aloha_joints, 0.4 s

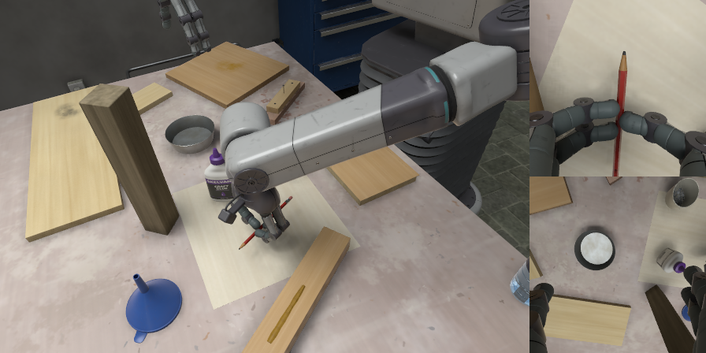R joints 122 35 -93 91 105 -97 -33, 657 -171 312, 0 0 -100, 0 100 0, 126, tips 0 -75 146, 12 74 147, -12 74 147. L joints 102 19 -110 51 -79 73 -46, 716 137 41, 0 1 -100, 25 -97 -1, 0, tips 0 10 129, 12 -7 130, -12 -7 130. Torso joints 166. Camera 920 508 612, -37 -60 -71, -81 59 -8
[1.773, 0.337, -1.916, 0.882, -1.372, 1.279, -0.797, 0.00, 0.000, 0.010, 0.129, 0.012, -0.007, 0.130, -0.012, -0.007, 0.130, 2.124, 0.606, -1.619, 1.586, 1.835, -1.701, -0.579, 1.00, 0.000, -0.075, 0.146, 0.012, 0.074, 0.147, -0.012, 0.074, 0.147, 0.166]

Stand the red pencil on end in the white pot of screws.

[1.804, 0.348, -1.914, 0.902, -1.361, 1.303, -0.791, 0.00, 0.000, 0.005, 0.126, 0.012, -0.002, 0.128, -0.012, -0.003, 0.128, 2.126, 0.606, -1.619, 1.587, 1.835, -1.702, -0.579, 1.00, 0.000, -0.075, 0.146, 0.012, 0.074, 0.147, -0.012, 0.074, 0.147, 0.165]
